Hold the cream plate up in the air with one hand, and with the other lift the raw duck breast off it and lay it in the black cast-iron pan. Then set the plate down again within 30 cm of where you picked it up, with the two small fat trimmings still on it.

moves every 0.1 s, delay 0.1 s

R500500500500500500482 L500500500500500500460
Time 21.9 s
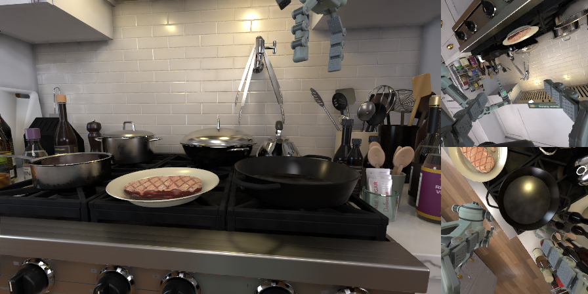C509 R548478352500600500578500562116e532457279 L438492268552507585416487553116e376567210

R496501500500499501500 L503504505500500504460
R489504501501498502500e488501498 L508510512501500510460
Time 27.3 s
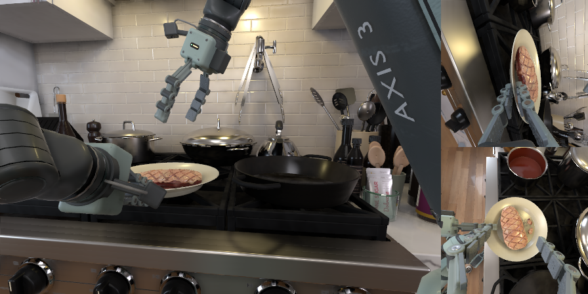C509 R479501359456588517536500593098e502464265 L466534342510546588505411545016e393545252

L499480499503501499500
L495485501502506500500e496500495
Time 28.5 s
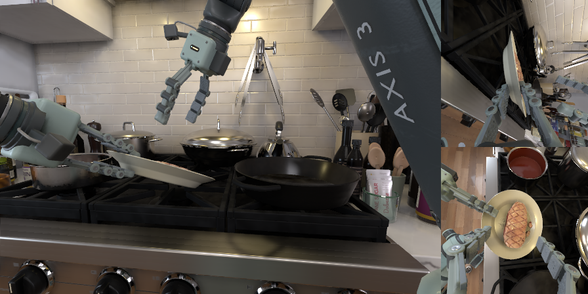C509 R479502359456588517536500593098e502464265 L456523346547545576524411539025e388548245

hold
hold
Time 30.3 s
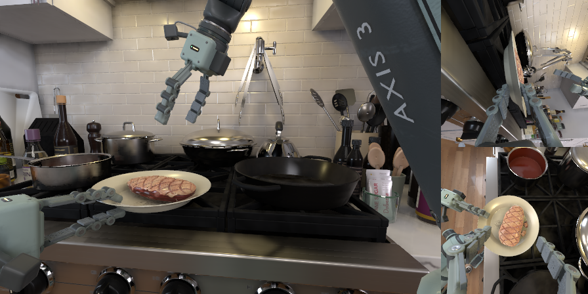C509 R479501359456588517536500593098e502464265 L452541337553507585502400508024e386582222

L501502499504500497500e503509496
L501500499
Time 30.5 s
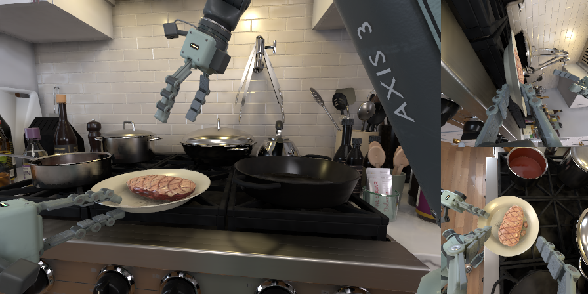C509 R479501359456588517536500593098e502464265 L452542337552506585501400506023e386583221

L501500499
hold
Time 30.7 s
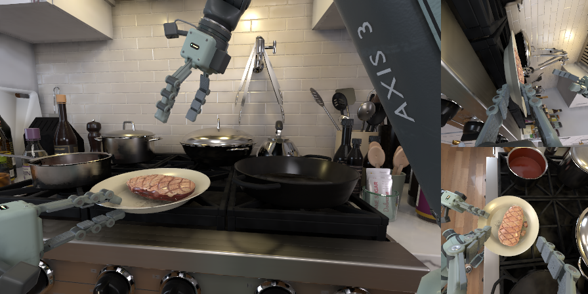C509 R479501359456588517536500593098e502464265 L452542337552505585501400506023e386583221

hold
L501500499500500499523
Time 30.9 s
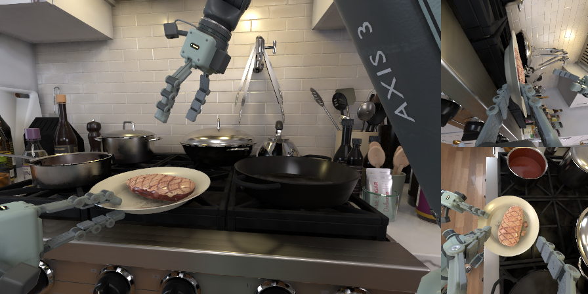C509 R479501359456588517536500593098e502464265 L452542337553506585501400506022e386583221

L500499500501500499500
hold
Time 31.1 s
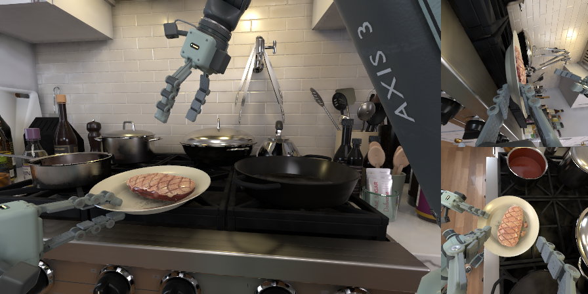C509 R479501359456588517536500593098e502464265 L452542337552508585502400508020e386583221

hold
hold
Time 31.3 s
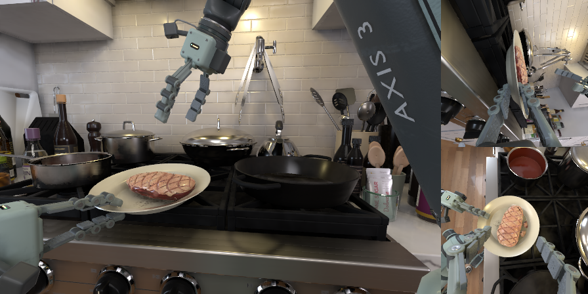C509 R479501359456588517536500593098e502464265 L452541337553506585501400506027e386583222

hold
L500503500
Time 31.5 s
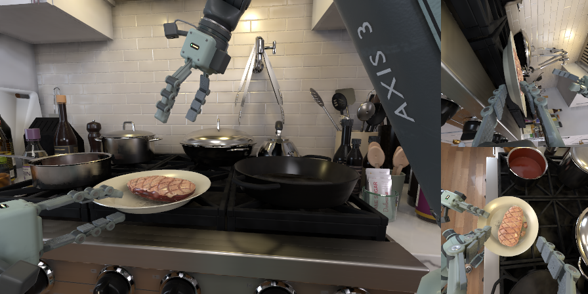C509 R479501359456588517536500593098e502464265 L452541337553505585500400506047e386583221

hold
L500501501
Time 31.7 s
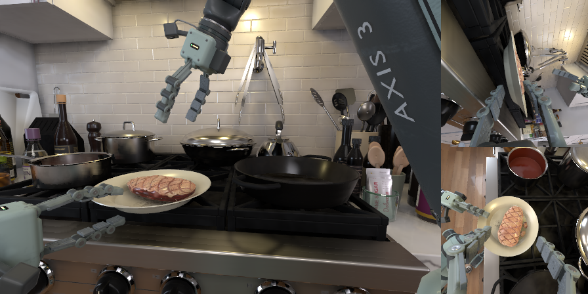C509 R479501359456588517536500593098e502464265 L452542337553505585500400505047e386584221

L501501505502500500500
L502501509503500500500
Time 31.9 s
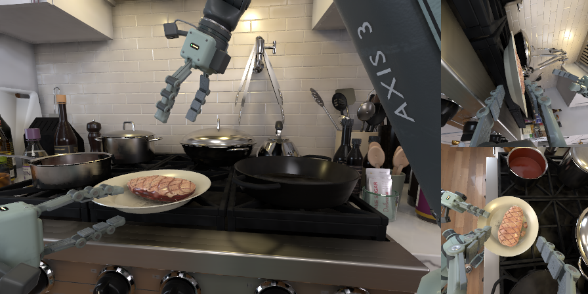C509 R479501359456588517536500593098e502464265 L452542338553504585500400504048e387584222

L502501510503500500500
L502501510502500500500
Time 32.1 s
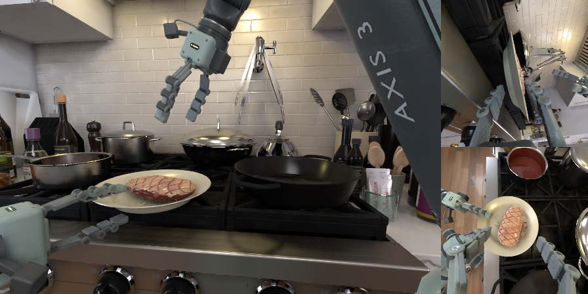C509 R479501359456588517536500593098e502464265 L453542340553502585500400502048e387585223

L502501508502500500500
L501500505
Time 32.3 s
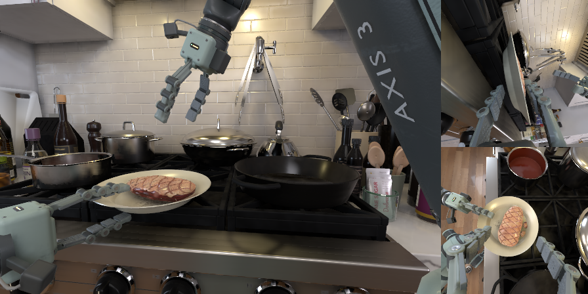C509 R479501359456588517536500593098e502464265 L453542342553500585500400500048e388585224

L500500503
hold
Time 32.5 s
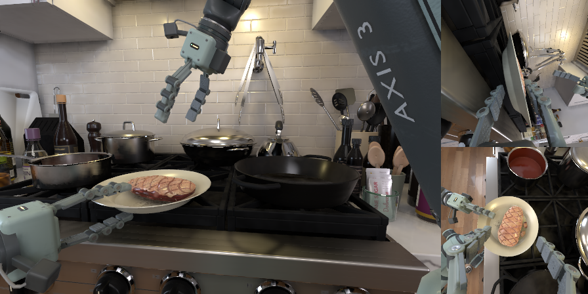C509 R479501359456588517536500593098e502464265 L453542343553500585500400500048e389585225

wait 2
L500500500500500500460
L500500500500500500460
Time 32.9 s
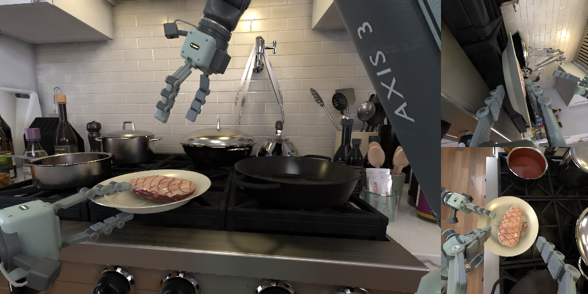C509 R479501359456588517536500593098e502464265 L453542343553500585500400500048e389585225

L500500500500500500460
hold
hold
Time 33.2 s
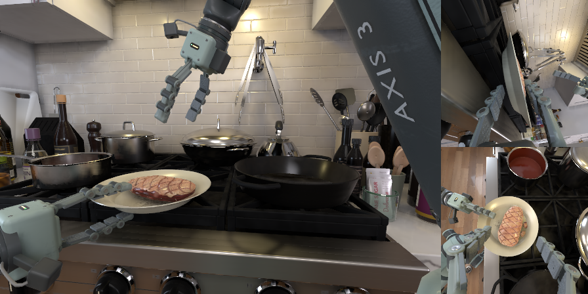C509 R479501359456588517536500593098e502464265 L453542343553500585500400500043e389585225

L500500500500500500462
hold
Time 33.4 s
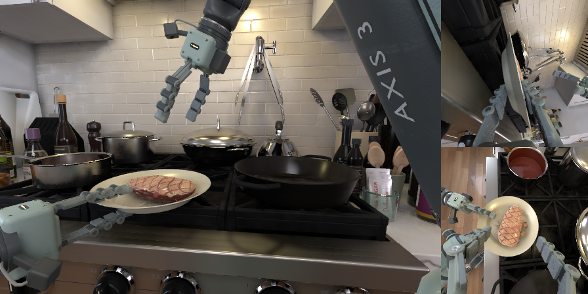C509 R479501359456588517536500593098e502464265 L453542343553501585501400500030e388585225

hold
L500493499
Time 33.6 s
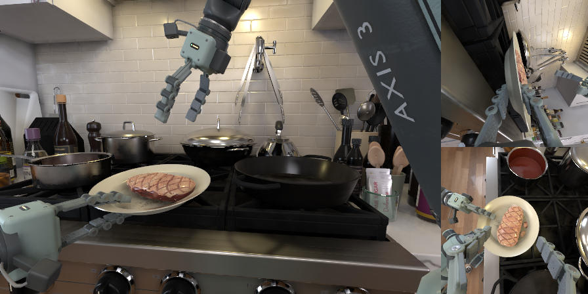C509 R479501359456588517536500593098e502464265 L453544343553503585502400502018e388585225

L501489498
L501488499
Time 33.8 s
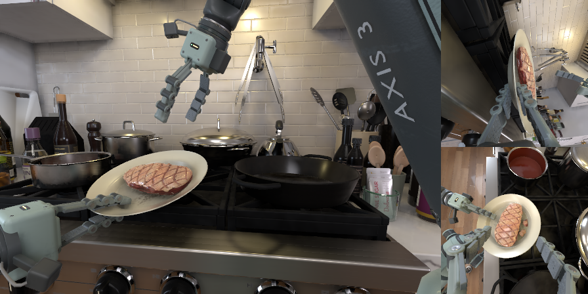C509 R479501359456588517536500593098e502464265 L453543343553503585502400502013e388584225

L500486500
L500486500
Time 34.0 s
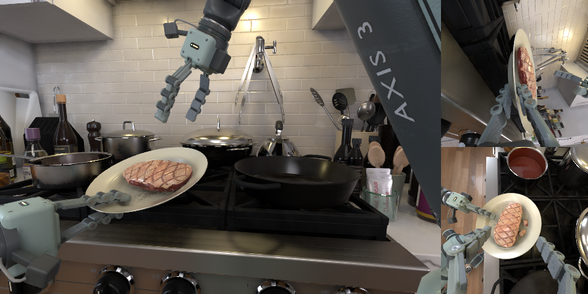C509 R479501359456588517536500593098e502464265 L453541343553503585502400502012e388583226

L500486499
L500487499503500497500
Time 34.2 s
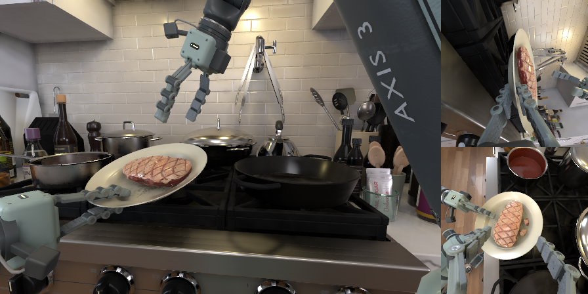C509 R479501359456588517536500593098e502464265 L453538343553503585502400502012e388581227

L501492499504500497500
hold
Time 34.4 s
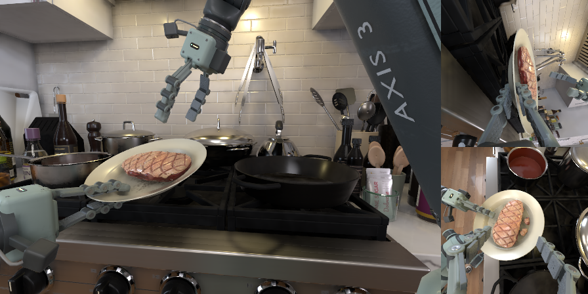C509 R479501359456588517536500593098e502464265 L453536343553502585501400502012e388582227

hold
hold
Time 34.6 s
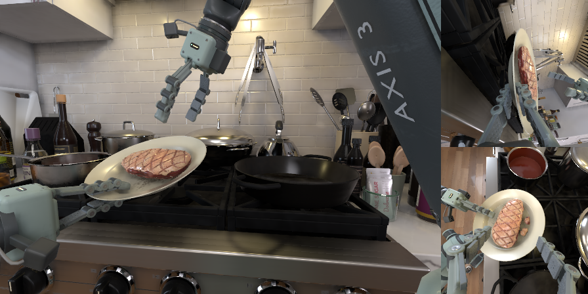C509 R479501359456588517536500593098e502464265 L453536343553501585501400501012e388582227

L500497499503500498500
hold
L500495500501500499500
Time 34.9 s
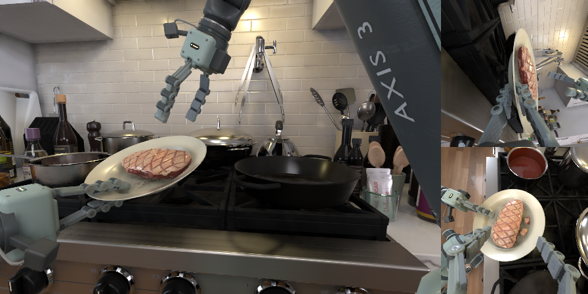C509 R479501359456588517536500593098e502464265 L453536343553500585500400500012e388582227

L501493500499500500500
L502489500497500502500
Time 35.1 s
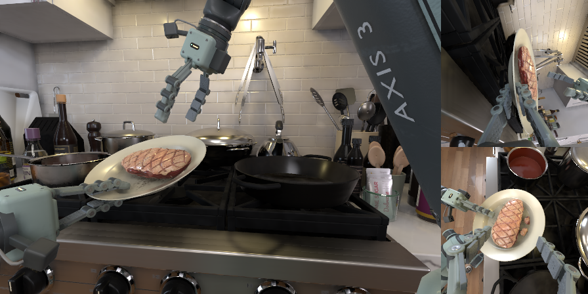C509 R479501359456588517536500593098e502464265 L453535343553502585501400502012e387580228

L501487500495500503500
L501485500494500503500
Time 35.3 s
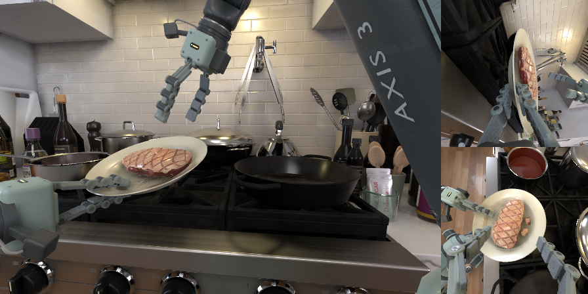C509 R479501359456588517536500593098e502464265 L454534343553508585504400507012e386575231

L501484500494500503500
L502483501494500503500
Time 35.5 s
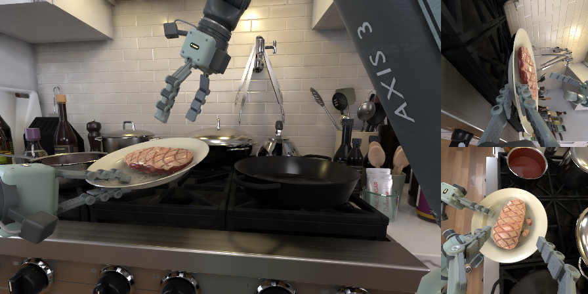C509 R479501359456588517536500593098e502464265 L454531343552516584508401514012e385569234

L502483501495500503500
L502485501496499502500
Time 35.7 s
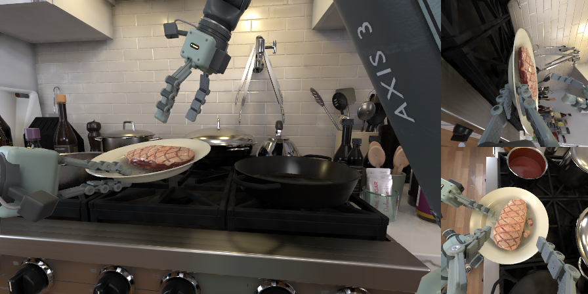C509 R479501359456588517536500593098e502464265 L454528343552524582512403521012e385562237

L501488501497499501500
L501490501499500501500
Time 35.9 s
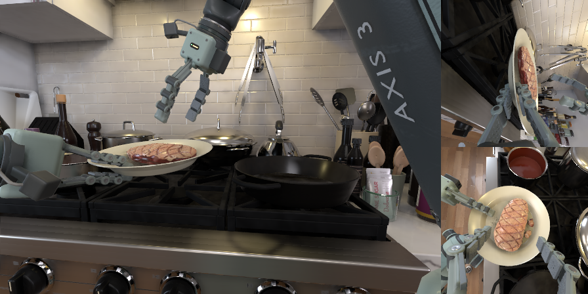C509 R479501359456588517536500593098e502464265 L455525344550530581514405526012e385557239

L500493500
L500496499502500499500
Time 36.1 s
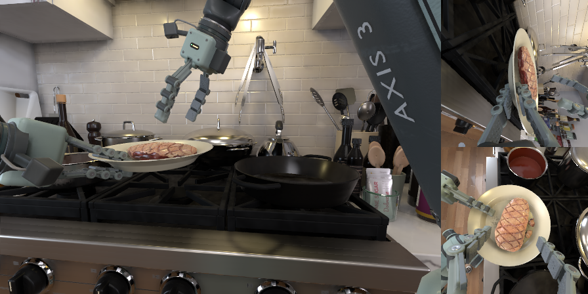C509 R479501359456588517536500593098e502464265 L455524344550533580516406529012e385556240

hold
hold
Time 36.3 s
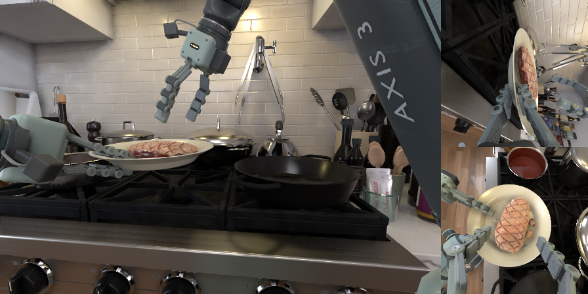C509 R479501359456588517536500593098e502464265 L455524344550533580517406529012e385555240

hold
R495507500
R489514502e495502500
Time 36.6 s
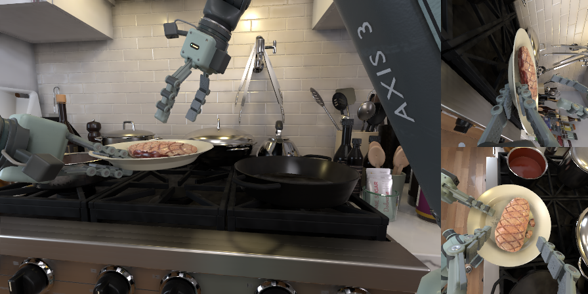C509 R478501359456588517536500593098e501465265 L455524344550533580517406529012e385555240

R486518503e494503500
R488517502
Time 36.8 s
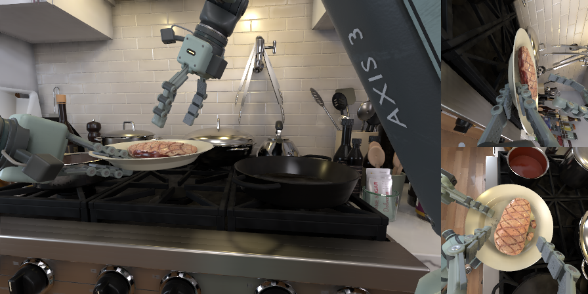C509 R475505360456588517536500593098e500465265 L455524344550533580517406529012e385555240

R490516502
R491514502
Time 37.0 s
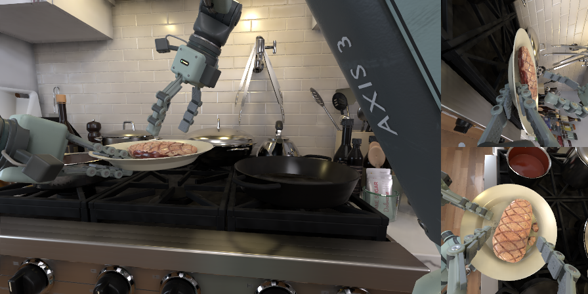C509 R473509360456588517536500593098e498466265 L455524344550533580517406529012e385555240

R492513502e498501501
R493513502e501500501
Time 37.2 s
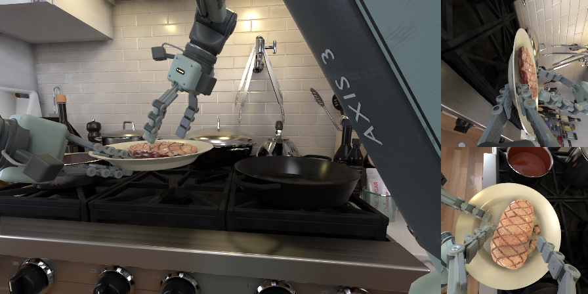C509 R471512361456588517536500593098e498467266 L455524344550533580517406529012e385555240

R494513502e500501501
R494513502e498501501
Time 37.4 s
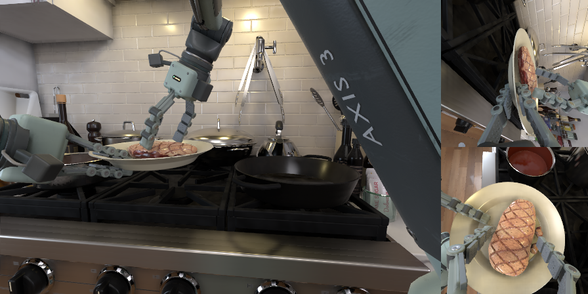C509 R469515362456588517536500593098e498467266 L455524344550533580517406529012e385555240

R496507501
hold
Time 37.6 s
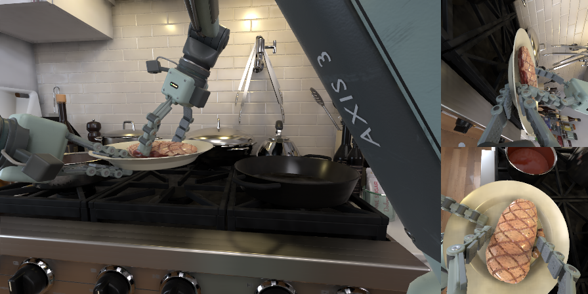C509 R468518362456588517536500593098e497467266 L455524344550533580517406529012e385555240

hold
hold
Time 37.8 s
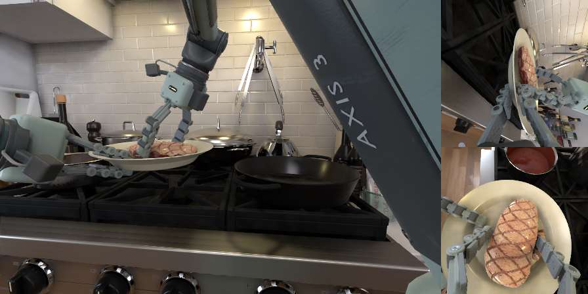C509 R468518362456588517536500593098e497467266 L455524344550533580517406529012e385555240

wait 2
R501499498
hold
R500499499
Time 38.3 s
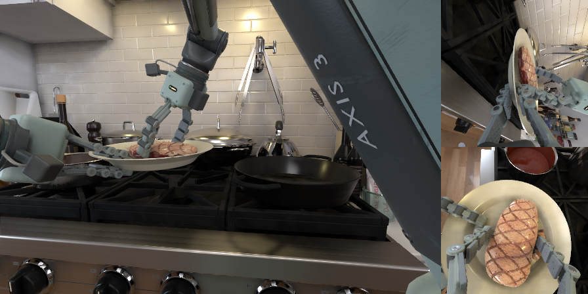C509 R468518362456588517536500593098e497467266 L455524344550533580517406529012e385555240

hold
hold
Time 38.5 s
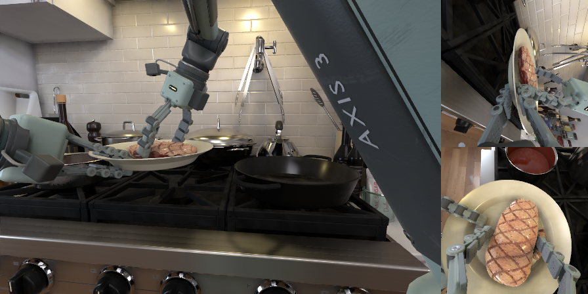C509 R468518362456588517536500593098e497467266 L455524344550533580517406529012e385555240

R500499499500501500460
R500499499500501500460
R500500500500500500460
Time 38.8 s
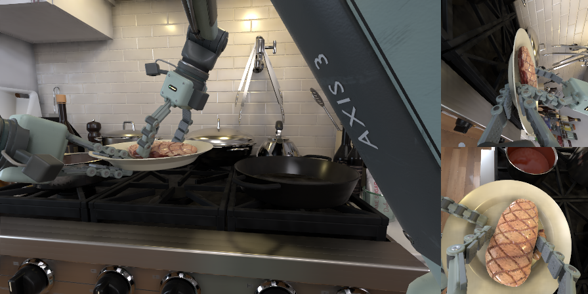C509 R468518362456588518537500593098e497467266 L455524344550533580517406529012e385555240

R501500500
R501500499500500500460
